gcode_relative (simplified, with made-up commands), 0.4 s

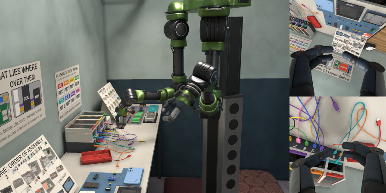R 462 -251 132, 25 -3 -97, -10 99 -6, 20, tips 0 -19 129, 12 18 131, -12 18 131. L 425 450 396, 56 -47 -68, 41 87 -26, 20, tips 0 19 129, 12 -18 130, -12 -18 131. Base. Camera 812 1474 735, -28 -93 -23, -95 30 -3

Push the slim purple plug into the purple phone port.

T1 G91 G1 X-55.2 Y-13.2 Z-56.7 A-1.6 B1.5 C16.2 S20.4
T2 G91 G1 X0.4 Y-0.3 Z2.7 A0.0 B0.0 C0.0 S20.1
